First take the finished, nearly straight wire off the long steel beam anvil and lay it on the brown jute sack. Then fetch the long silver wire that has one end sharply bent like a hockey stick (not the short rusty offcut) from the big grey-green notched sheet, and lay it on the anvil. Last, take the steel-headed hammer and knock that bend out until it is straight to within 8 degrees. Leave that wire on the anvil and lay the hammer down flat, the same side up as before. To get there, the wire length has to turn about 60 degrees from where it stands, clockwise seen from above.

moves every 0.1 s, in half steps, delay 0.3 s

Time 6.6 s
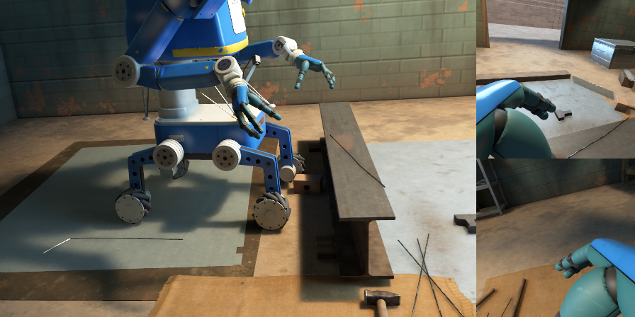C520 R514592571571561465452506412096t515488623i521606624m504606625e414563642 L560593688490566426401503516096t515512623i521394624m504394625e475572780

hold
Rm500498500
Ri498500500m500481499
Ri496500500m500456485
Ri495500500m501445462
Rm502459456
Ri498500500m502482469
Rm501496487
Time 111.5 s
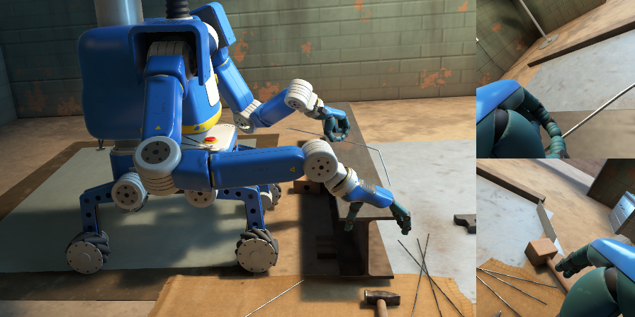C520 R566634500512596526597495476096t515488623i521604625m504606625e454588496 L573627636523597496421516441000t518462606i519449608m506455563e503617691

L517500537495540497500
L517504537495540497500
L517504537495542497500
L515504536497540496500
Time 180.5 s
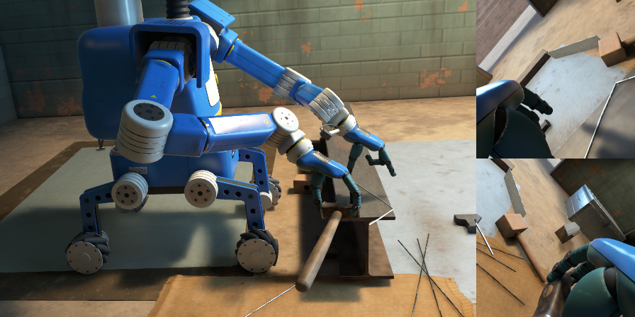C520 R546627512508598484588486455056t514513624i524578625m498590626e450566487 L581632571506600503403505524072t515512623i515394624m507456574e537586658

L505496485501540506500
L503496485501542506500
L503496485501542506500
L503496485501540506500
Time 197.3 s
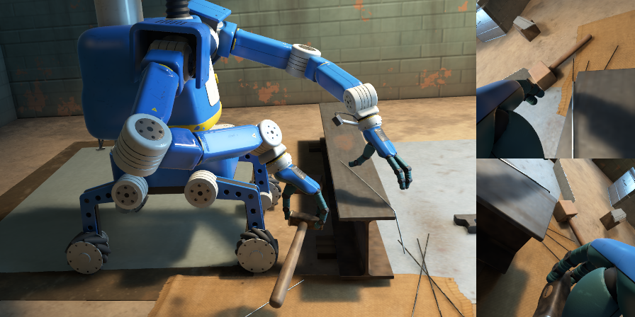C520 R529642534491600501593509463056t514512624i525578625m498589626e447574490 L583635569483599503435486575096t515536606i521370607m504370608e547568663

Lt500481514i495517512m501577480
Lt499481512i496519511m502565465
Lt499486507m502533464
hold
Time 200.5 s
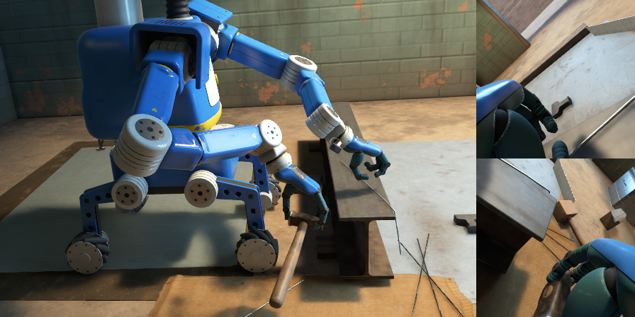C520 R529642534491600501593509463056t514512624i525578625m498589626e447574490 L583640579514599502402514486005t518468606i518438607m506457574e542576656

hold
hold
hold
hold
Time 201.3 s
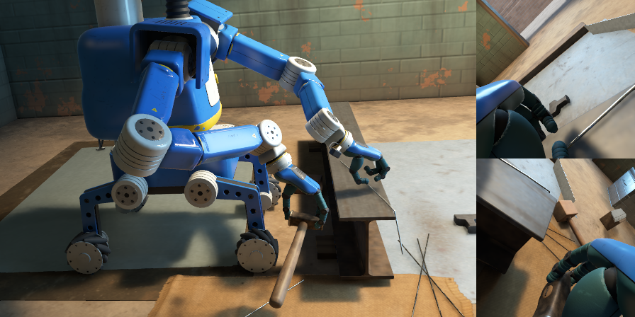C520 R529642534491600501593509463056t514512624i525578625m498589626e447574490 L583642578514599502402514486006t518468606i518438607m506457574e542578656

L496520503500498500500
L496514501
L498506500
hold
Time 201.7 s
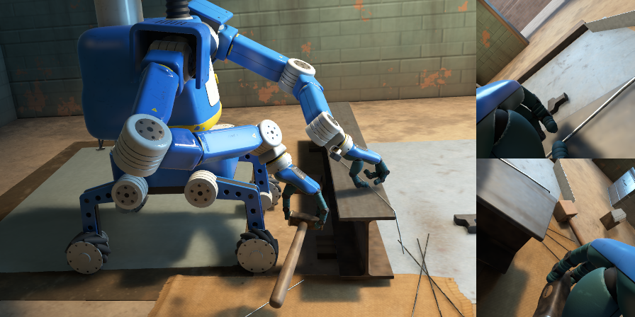C520 R529642534491600501593509463056t514512624i525578625m498589626e447574490 L583645578513599502402514485006t518468606i518438607m506457574e541579655

hold
hold
L500502502
L500504502
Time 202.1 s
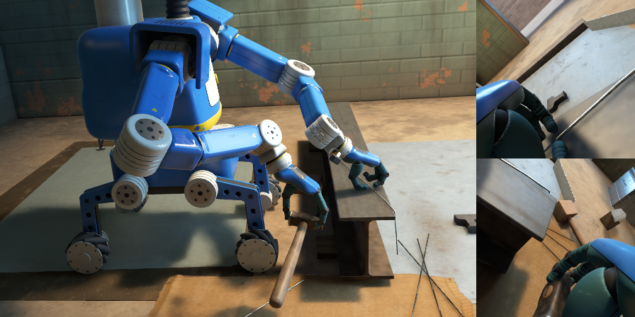C520 R529642534491600501593509463056t514512624i525578625m498589626e447574490 L582646578513599502402514485006t518468606i518438607m506457574e540580655

L500508502
L500508500
hold
L500508502t501501501
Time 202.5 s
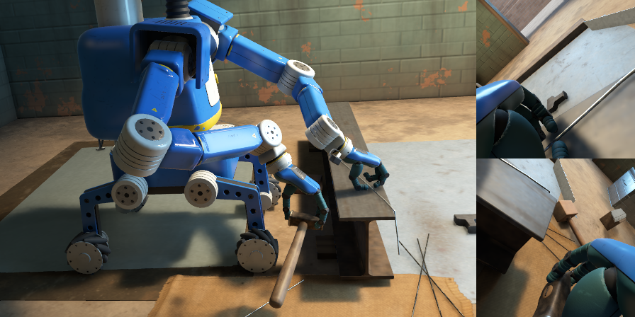C520 R529642534491600501593509463056t514512624i525578625m498589626e447574490 L582647579514599502402514485005t517468606i518438607m506457574e540580655

Lt501501502
hold
Lt501502503
hold
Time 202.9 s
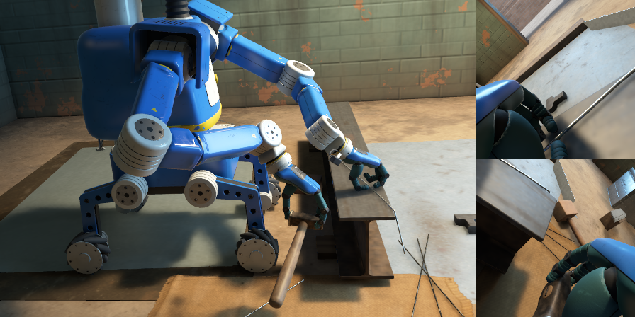C520 R529642534491600500593509463056t514512624i525578625m498589626e447574490 L582647578513599502402514485005t517467605i518438607m506457574e540580654

hold
Lt501498502i500503500
Lt501496501i500504500
Li500504501
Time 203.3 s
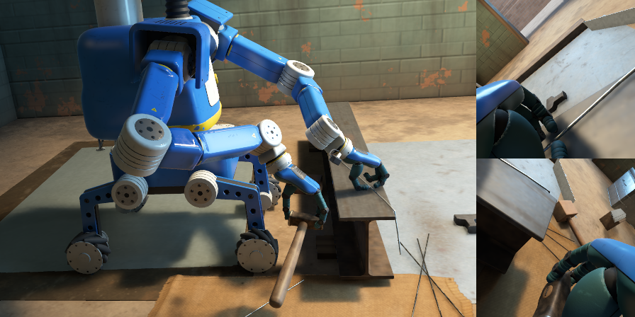C520 R529642534491600500593509463056t514512624i525578625m498589626e447574490 L582647578513599502402514485005t517467606i518438607m506457574e540580654

L500506502i500505501
Lt500499501i501505500
Li501506499
Lt500504501i500503500
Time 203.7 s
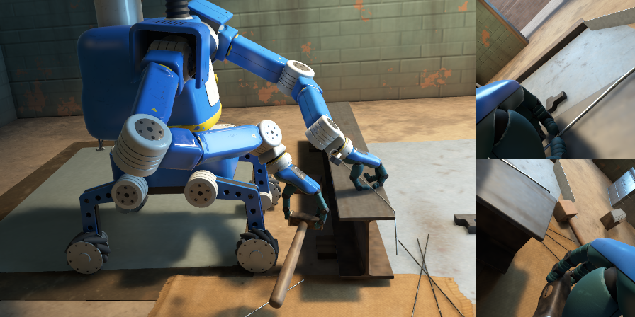C520 R529642534491600501593509463056t514512624i525578625m498589626e447574490 L582647578513599502402514485000t518463605i518441608m506457574e540580654

L498506502t500501500i500502499m500500499
L498508502t501498499i501503498m500500497
Lt501496498i501504497
Lm500500497
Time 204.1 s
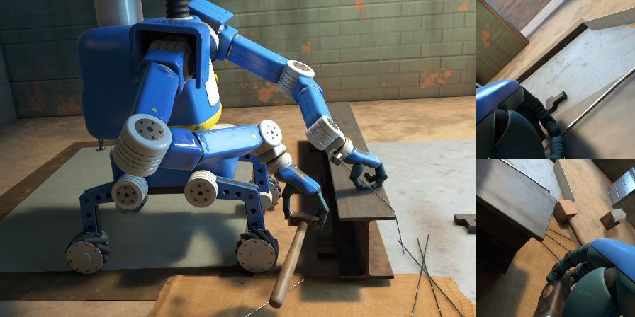C520 R529642534491600501593509463056t514512624i525578625m498589626e447574490 L583647578514599502402514485000t518463605i519447608m506457574e540580654

Lt500497500m500500497
L500506502m500500497
Lm500500497
L500508502i500504499m500500497
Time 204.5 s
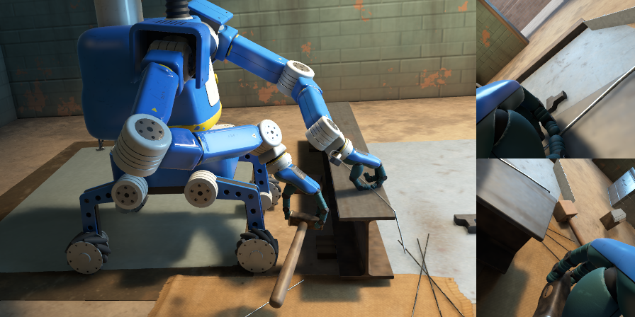C520 R529642534491600500593509463056t514512624i525578625m498589626e447574490 L583648578514599502402514485000t518462604i519448606m506457571e540581654

hold
Lm500500497
hold
hold
L500500502m500499498
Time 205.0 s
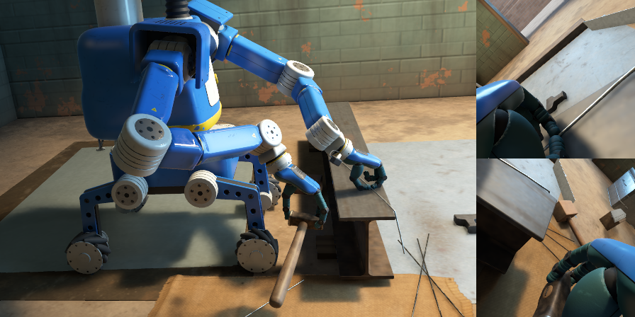C520 R529642534491600500593509463056t514512624i525578625m498589626e447574490 L583647578514599502402514485000t518462604i519448607m507457567e540581654

L500490502
L502480502t501496499i501504498
L502470502
L502462502i501504498
L500456500
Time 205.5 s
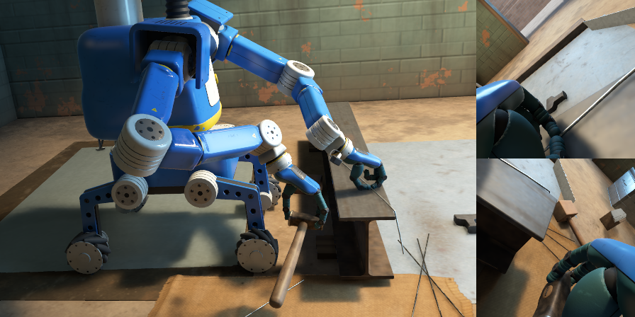C520 R529642534491600501593509463056t514512624i525578625m498589626e447574490 L583647578513599502402514485000t518462605i519448607m507456564e540580654

L500452500t500495498
L500452500i500505498
L500452500e510476500
L500452500e512472498
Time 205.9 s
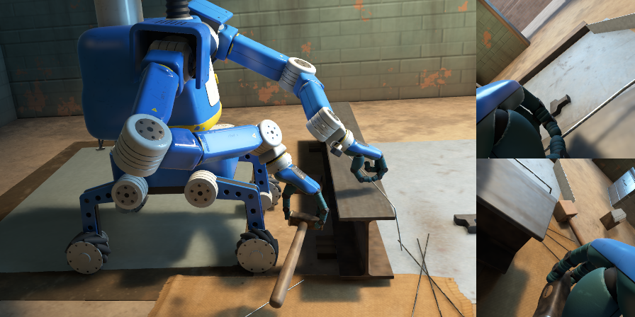C520 R529642534491600501593509463056t514512624i525578625m498589626e447574490 L583640578514599502402514485000t518462605i520449607m507456563e542578656

L500454502
L500454502
L500458500
L500462502
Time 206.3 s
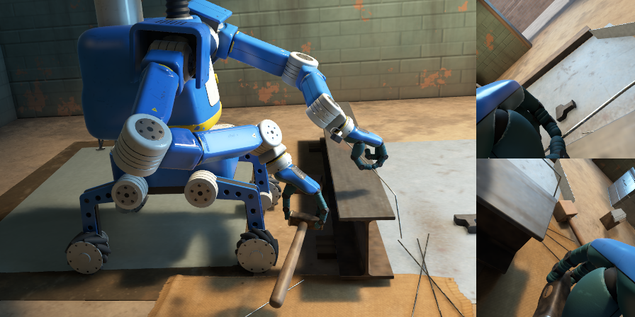C520 R529642534491600501593509463056t514512624i525578625m498589626e447574490 L583631578514599502402514485000t517462606i519449608m507456563e544573657

L500476502
hold
hold
hold
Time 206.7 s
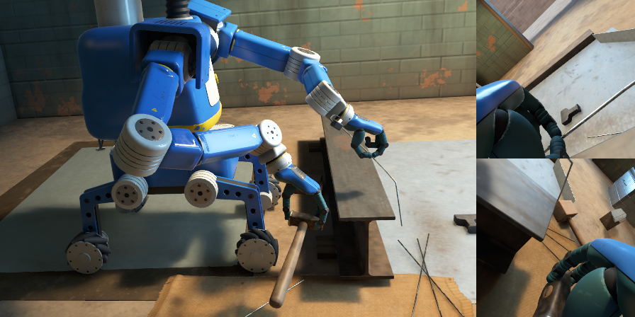C520 R529642534491600501593509463056t514512624i525578625m498589626e447574490 L584623578513599502402514485000t517462606i519449608m507456563e546570658

L497494505499500504500
L494486509498500511500
L489486518497500519500
L485490527496502523500
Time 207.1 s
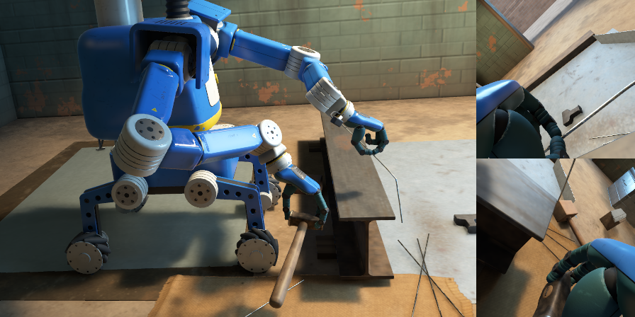C520 R529642534491600501593509463056t514512624i525578625m498589626e447574490 L584621578513599502402514485000t517462606i519449608m507456563e546569658

L478498537495504527500
L477502541497504527500
L475508541497504527500
L475508541497504525500e502506540
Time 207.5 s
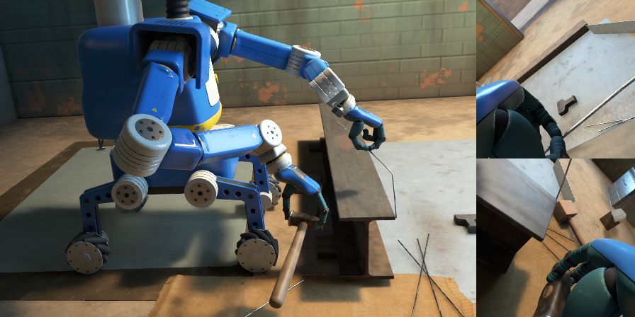C520 R529642534491600501593509463056t514512624i525578625m498589626e447574490 L581619582501600500401501486000t518462606i519449608m507456563e547569662

L473510542497504525500
L475506541497502525500
L478506535498502523500
L485506527499502516500
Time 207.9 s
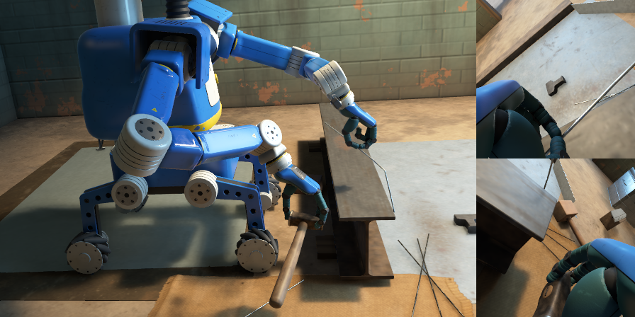C520 R529642534491600501593509463056t514512624i525578625m498589626e447574490 L575621590483599498402483489000t518462606i519449608m507456563e547571671

L491504516
L495502507499500504500
hold
hold
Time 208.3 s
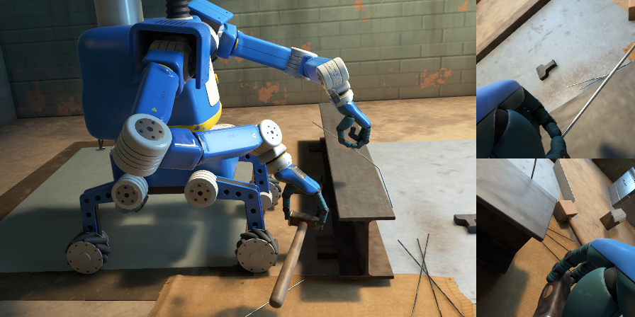C520 R529642534491600501593509463056t514512624i525578625m498589626e447574490 L571622596470595497405470490000t518462606i519449608m507456563e547572678

L500500500
L502494502
L504484501
L506476501500502500500
L506474499500506500500
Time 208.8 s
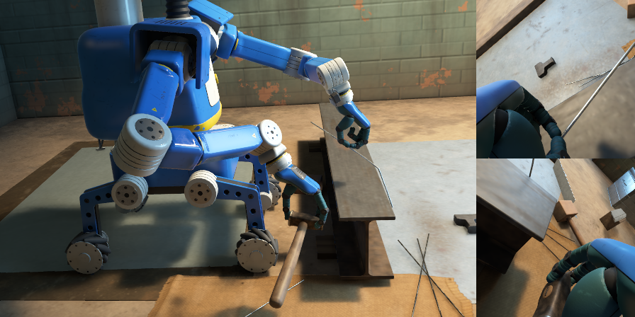C520 R529642534491600501593509463056t514512624i525578625m498589626e447574490 L571622596469595497405469490000t518462606i519449608m507456563e546573679

L504480501500512500500
L504488499500522500500
L502496500500526500500
L502500500500522498500t501494496i501504498
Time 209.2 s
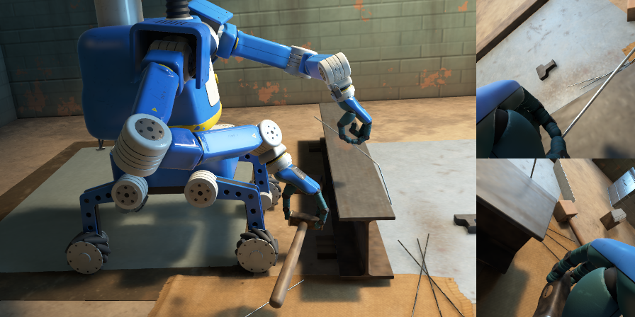C520 R529642534491600501593509463056t514512624i525578625m498589626e447574490 L572618596469595497405469492000t518462606i519449608m507456563e547571679

L500500502500516498500
hold
hold
hold
